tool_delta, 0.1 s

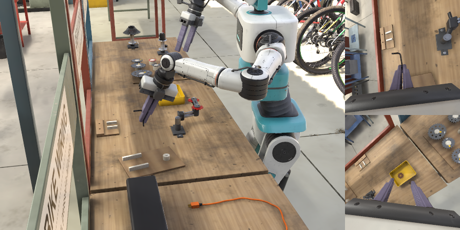R 30 561 1919, -34 94 -8, 54 26 80, 60. L -124 684 1445, -43 89 17, 90 39 20, 4. Base. Camera 799, -1 42 91, 100 2 0

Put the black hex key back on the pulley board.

R500499500500500500500 L432488503503482492496
